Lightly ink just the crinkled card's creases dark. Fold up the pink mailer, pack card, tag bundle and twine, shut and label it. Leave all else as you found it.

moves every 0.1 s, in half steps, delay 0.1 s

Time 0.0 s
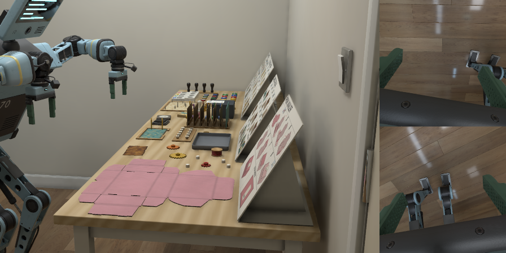C514 R366597675500600501465501406110e325556611 L414604836500600501465501406110e350545878

hold
R500494500 L500494500
R500482500e506508502 L500482500e497474497
R500466500e509510505 L500466500e495454496
R500456500e508500506 L500456500e496452499
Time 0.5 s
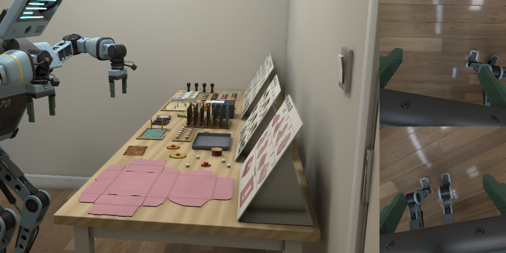C514 R366594675500600501465501406110e326556611 L414602836500600501465501406110e350543878

R500454500498500499500e505486507 L500454500498500499500e497456500
R500456500e502478507 L500456500e497456500
R499460502e501476506 L500460500e500460500
R500462500e499476504 L500462500e502464501
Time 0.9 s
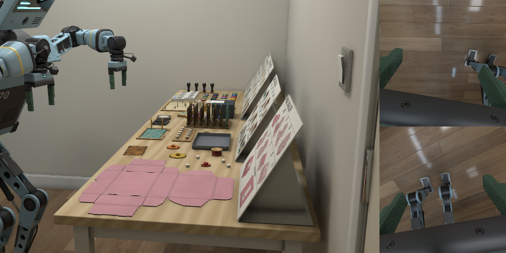C514 R365584675500600500465500406110e327554612 L414591836501600500465501406110e349533878

R502458501e498474506 L500458500e500462503
R502456501e499472507 L500456500e500460503
R500458500e497474507 L500458500e502462501
R500470500e495480506 L500468500e503466503
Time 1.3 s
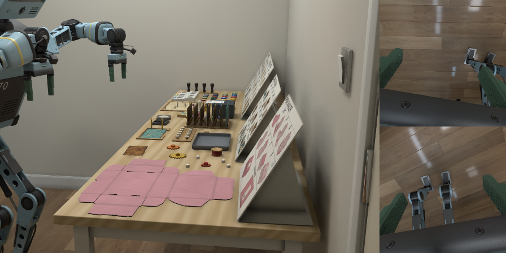C514 R366575675501600500465500406110e327548614 L414582836501600500465501406110e349524878

R500486500502500501500e495494506 L500486500502500501500e504476501
R499500502e499508504
hold
R500498500
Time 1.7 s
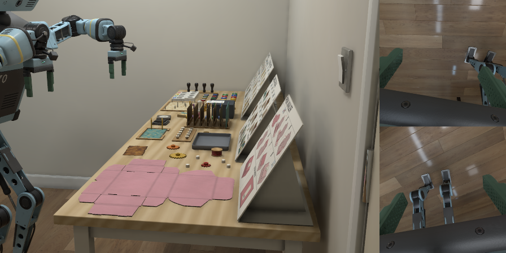C514 R365573675500600501465501406110e326546615 L414580836500600501465501406110e350519878

hold
hold
L500500500
L500504497499502502500
L498508490496504502500
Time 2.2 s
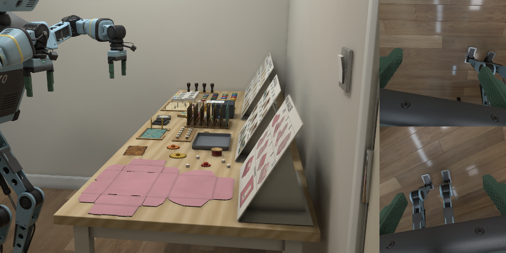C514 R366572675500600501465501406110e326546615 L414579836500600501465501406110e350519878

L495514483493506502500e505522504
L495520478492510504500e508536506
L495524468490514502500e512542504
L494528457487520503500e517546501
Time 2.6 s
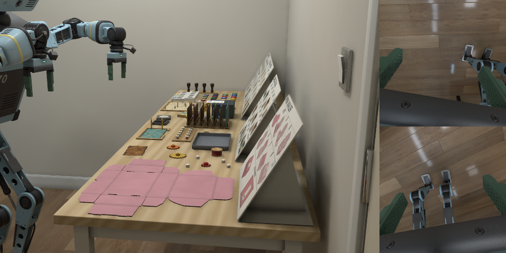C514 R365572675500600501465501406110e326546615 L413582833498600497460496408110e351524879

L493530445486524504500e521550499
L492530437486528504500e535556492
L490528426485532503500
L492522414484536500500
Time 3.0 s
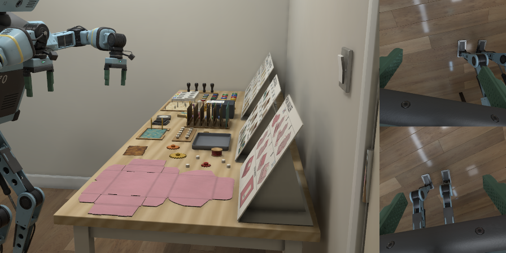C514 R365572675500600501465501406110e326546615 L412589822494599487445486417110e357535878

L488520406487540500500e554554471
L486512402488544498500e557544464
L484504395490550497500e568534454
L482500398492552494500e568526447
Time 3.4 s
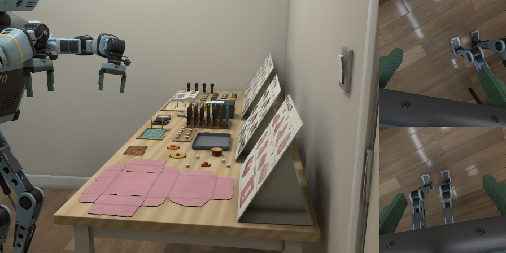C514 R366572675500600501465501406110e326546615 L410593802489597480424479439110e368546872

L481494403496552492500e568518441
L479488408498550490500e564504439
L477488417500550490500e561496436
L475484426503548487500e556484437
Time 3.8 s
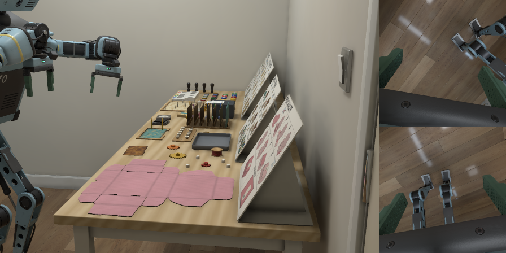C514 R366572675500600501465501406110e326546615 L405592779486597482404482478110e386550856

L476482434506546487500e550476440
L480484445507542488500e544472443
L482486455508538486500e537470445
L483486463508534486500e530468450
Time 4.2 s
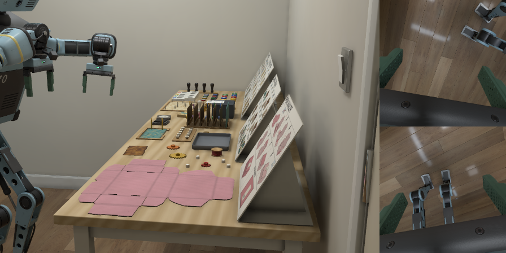C514 R366572675500600501465501406110e326546615 L400589765491599491401492511110e396544843

L486490473509530489500e524470455
L491492480508524491500e517472463
L493492484506518492500e513478472
L495494491504512495500e507484485
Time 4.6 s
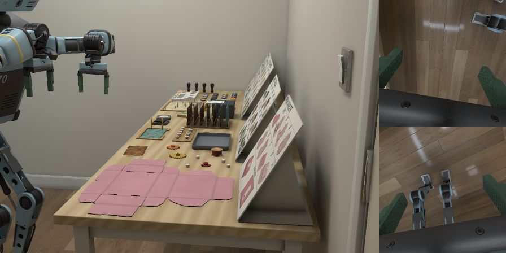C514 R366572675500600501465501406110e326546615 L398587760497600498405498530110e399539837

L498496496503506497500
L498500499
hold
hold
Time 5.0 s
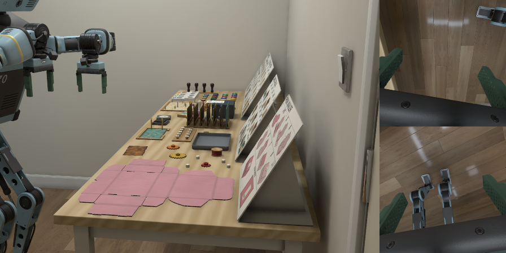C514 R366572675500600501465501406110e326546615 L397586758500600500406500535110e401537834

B501500501
B509501507
B523503517
B538505528
B550507536
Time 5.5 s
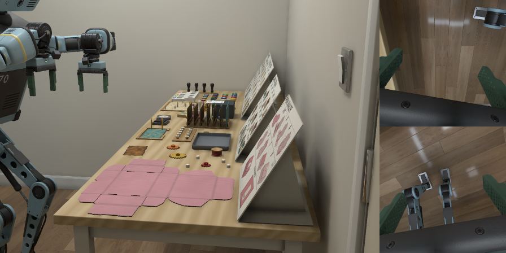C514 R370572676501600501467501406110e334546615 L400586760501600500406500533110e403537836

B556508541
B557509542
B552508539
B544507533
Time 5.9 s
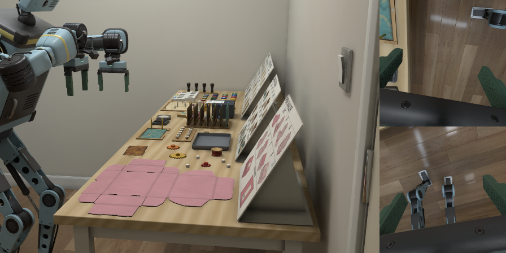C514 R403572682500600501479501402110e372546617 L422586768500600500402500522110e415537844

B532505525
B517502514
hold
hold
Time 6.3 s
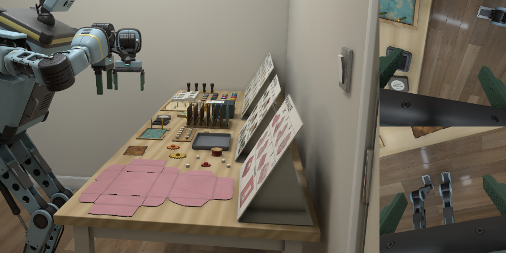C514 R423572688499600501486500401110e397546621 L436587776499600500401499514110e421537851

hold
hold
hold
hold
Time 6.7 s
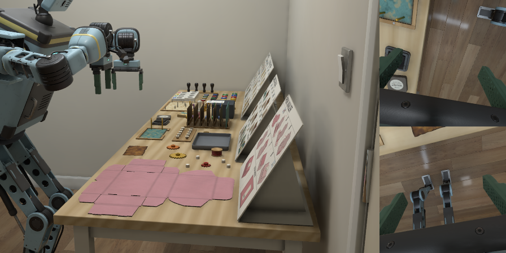C514 R421572688500600501486501401110e396546621 L434586776500600500401500514110e421537851

hold
hold
hold
R497512495500470500460e488484486 L531508532494480495486
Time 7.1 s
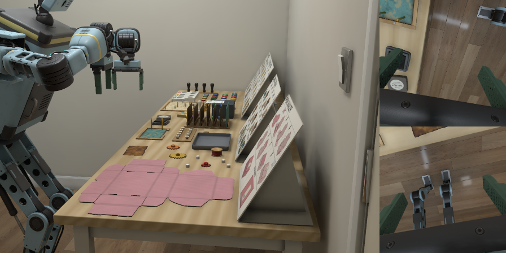C514 R421572688500600501486501401110e396546621 L434586776500600500401500514110e421537851

R492524488500442500460e476466473 L561516564488458490500
R490528487500432500460e473464473 L573518582485450490500
R490528487500432500471e478484480 L574518580485450490500
R491530485500432500500 L574520577485450490500
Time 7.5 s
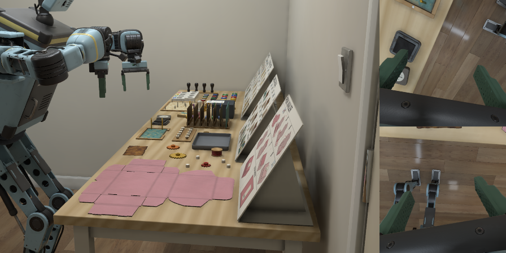C514 R420576686500600501521501402080e392541617 L445589787506600494401505489096e413539861

R493530484500432500500 L574518577486450489500
R491528485500430500500 L574516580486450489500
R490528487498430499500 L571518580486450489500
R490528487498432499500 L573520579486450489500
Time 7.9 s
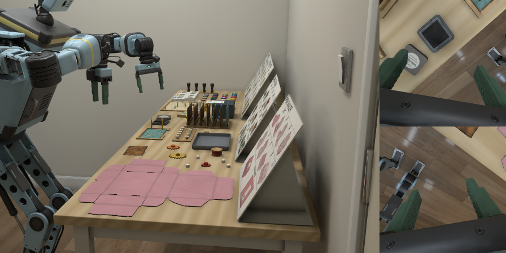C514 R418583683500600501567501425066e389544614 L461593805517598487413509452096e402542870

R490530487499432502500 L574518580486452489500
R491530485499432502500 L574516580486452489500e484498510
R493526487500436500500 L574518580486450489500
R493516492500460500500 L574516580486450489500
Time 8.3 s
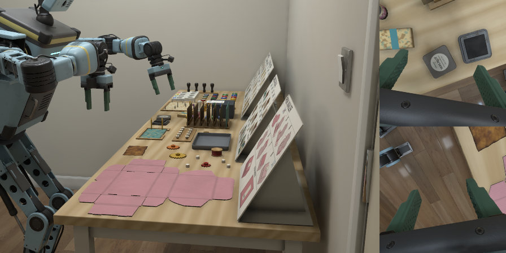C514 R416590679500600500597500474066e384548610 L478597825532594486441508420096e397543874

R497506497500486500500 L574518580488450490500
L572520576486450489500
L571526568486454489500
L569546542492470494500
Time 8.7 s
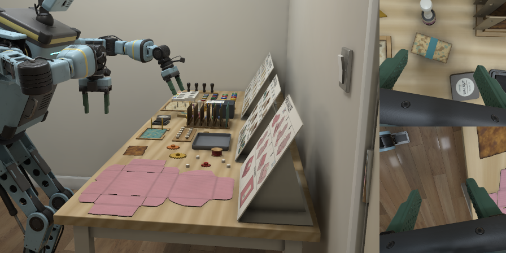C514 R416591679500600500599500486066e383549610 L492601841542590490471503404096e398545873

L561560516497488497500
L540544501
L514516498501500498500
hold
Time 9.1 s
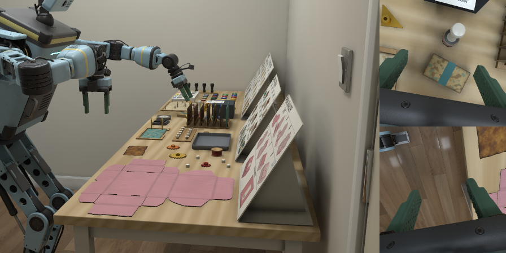C514 R416591679500600500599500486066e383549610 L504611847546589493485500401096e405550867

hold
hold
hold
L501500496
